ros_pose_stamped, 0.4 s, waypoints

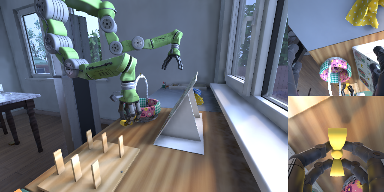R 512 -162 74, 1 0 -100, -98 22 -1, 12, tips 18 -11 145, 18 17 145, -18 16 145, -18 -13 145. L 504 417 281, -5 -26 -97, 98 -18 0, 126, tips 18 74 147, 18 -74 147, -18 -74 147, -18 74 147. Base. Camera 871 -619 328, -51 83 -24, 86 51 -4
right_pose: {position: {x: 0.5122, y: -0.1618, z: 0.0737}, orientation: {x: -0.625, y: 0.781, z: -0.003, w: 0.003}}
right_gripper: {position: 0.0116}
right_thumb: {thumb_x: 0.0183, thumb_y: -0.0111, thumb_z: 0.1452}
right_index: {index_x: 0.0184, index_y: 0.0166, index_z: 0.1453}
right_middle: {middle_x: -0.0184, middle_y: 0.0160, middle_z: 0.1454}
right_ring: {ring_x: -0.0184, ring_y: -0.0129, ring_z: 0.1454}
left_pose: {position: {x: 0.5039, y: 0.4172, z: 0.2811}, orientation: {x: 0.761, y: 0.635, z: -0.101, w: 0.084}}
left_gripper: {position: 0.1261}
left_thumb: {thumb_x: 0.0184, thumb_y: 0.0740, thumb_z: 0.1466}
left_index: {index_x: 0.0184, index_y: -0.0741, index_z: 0.1465}
left_middle: {middle_x: -0.0184, middle_y: -0.0741, middle_z: 0.1465}
left_ring: {ring_x: -0.0184, ring_y: 0.0741, ring_z: 0.1465}
base: {forward: 0.0000, left: 0.0000, turn_left: 0.000}

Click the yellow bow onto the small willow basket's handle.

right_pose: {position: {x: 0.5245, y: -0.0670, z: 0.2096}, orientation: {x: -0.665, y: 0.747, z: 0.000, w: -0.001}}
right_gripper: {position: 0.0000}
right_thumb: {thumb_x: 0.0187, thumb_y: 0.0174, thumb_z: 0.1273}
right_index: {index_x: 0.0184, index_y: -0.0250, index_z: 0.1182}
right_middle: {middle_x: -0.0184, middle_y: -0.0267, middle_z: 0.1172}
right_ring: {ring_x: -0.0184, ring_y: 0.0282, ring_z: 0.1169}
left_pose: {position: {x: 0.5042, y: 0.4176, z: 0.2808}, orientation: {x: 0.761, y: 0.635, z: -0.101, w: 0.084}}
base: {forward: 0.0001, left: -0.0002, turn_left: 0.000}
